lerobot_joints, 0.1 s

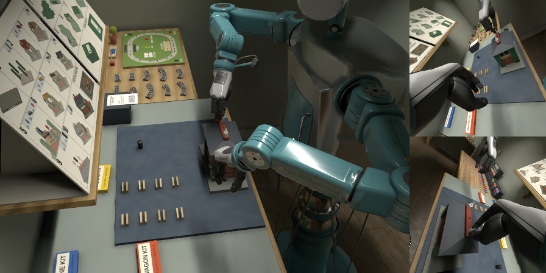R joints 90 48 -82 138 69 -62 34, 355 -65 190, 2 3 -100, 51 86 4, 0, tips 16 35 124, 16 54 125, 7 45 66. L joints 100 83 -89 125 107 -56 -22, 396 264 212, 3 -5 -100, -50 86 -6, 25, tips 15 -27 124, 21 -67 126, 4 -67 125. Torso joints 327. Base. Camera 562 1007 915, -12 -80 -60, -99 15 -1
{"right_j1.pos": 89.8, "right_j2.pos": 47.9, "right_j3.pos": -81.8, "right_j4.pos": 138.0, "right_j5.pos": 68.5, "right_j6.pos": -62.2, "right_j7.pos": 34.4, "right_grip.pos": 0, "right_thumb_x.pos": 15.8, "right_thumb_y.pos": 35.3, "right_thumb_z.pos": 123.8, "right_index_x.pos": 16.3, "right_index_y.pos": 53.8, "right_index_z.pos": 125.4, "right_middle_x.pos": 6.5, "right_middle_y.pos": 44.7, "right_middle_z.pos": 66.0, "left_j1.pos": 100.3, "left_j2.pos": 82.7, "left_j3.pos": -89.1, "left_j4.pos": 124.5, "left_j5.pos": 107.1, "left_j6.pos": -55.6, "left_j7.pos": -21.6, "left_grip.pos": 26, "left_thumb_x.pos": 14.7, "left_thumb_y.pos": -26.8, "left_thumb_z.pos": 124.1, "left_index_x.pos": 21.2, "left_index_y.pos": -66.6, "left_index_z.pos": 125.5, "left_middle_x.pos": 3.9, "left_middle_y.pos": -66.8, "left_middle_z.pos": 125.4, "t1.pos": 327.0, "forward.pos": 0.0, "left.pos": 0.0, "turn_left.pos": 0.0}

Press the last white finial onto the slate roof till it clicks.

{"right_j1.pos": 90.2, "right_j2.pos": 47.6, "right_j3.pos": -81.7, "right_j4.pos": 137.7, "right_j5.pos": 69.1, "right_j6.pos": -62.5, "right_j7.pos": 34.3, "right_grip.pos": 0, "right_thumb_x.pos": 16.1, "right_thumb_y.pos": 40.1, "right_thumb_z.pos": 122.5, "right_index_x.pos": 16.9, "right_index_y.pos": 47.7, "right_index_z.pos": 123.3, "right_middle_x.pos": 6.5, "right_middle_y.pos": 44.7, "right_middle_z.pos": 66.2, "left_j1.pos": 100.3, "left_j2.pos": 82.7, "left_j3.pos": -89.1, "left_j4.pos": 124.5, "left_j5.pos": 107.1, "left_j6.pos": -55.6, "left_j7.pos": -21.6, "left_grip.pos": 26, "left_thumb_x.pos": 14.8, "left_thumb_y.pos": -26.5, "left_thumb_z.pos": 124.1, "left_index_x.pos": 21.2, "left_index_y.pos": -66.6, "left_index_z.pos": 125.5, "left_middle_x.pos": 3.9, "left_middle_y.pos": -66.9, "left_middle_z.pos": 125.3, "t1.pos": 327.0, "forward.pos": 0.0, "left.pos": 0.0, "turn_left.pos": 0.0}
